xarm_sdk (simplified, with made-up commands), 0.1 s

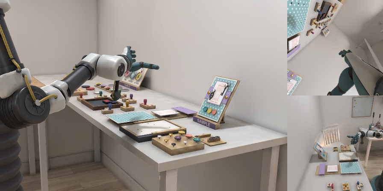R 557 -314 252, 90 -43 1, 42 90 9, 96, tips 15 -36 107, 21 130 107, 4 130 108, -13 130 105, -31 125 83. Base. Camera -464 -993 379, 81 55 -20, 56 -83 1
arm.set_servo_cartesian([557.0, -313.9, 251.7, 82.3, 84.7, 57.0])
arm.set_gripper_position(850)
arm.move_thumb(15.3, -36.1, 106.6)
arm.move_index(21.1, 129.7, 107.2)
arm.move_middle(3.8, 130.1, 108.0)
arm.move_ring(-12.6, 130.5, 104.7)
arm.move_little(-30.8, 125.1, 83.3)
base.move(0.0, 0.0, 0.0)

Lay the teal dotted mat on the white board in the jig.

arm.set_servo_cartesian([562.8, -290.2, 240.2, 133.5, 75.3, 115.2])
arm.move_thumb(15.2, -36.3, 106.5)
arm.move_index(21.0, 129.4, 107.3)
arm.move_middle(3.9, 130.1, 108.0)
arm.move_ring(-12.6, 130.6, 104.6)
arm.move_little(-30.7, 125.2, 83.2)
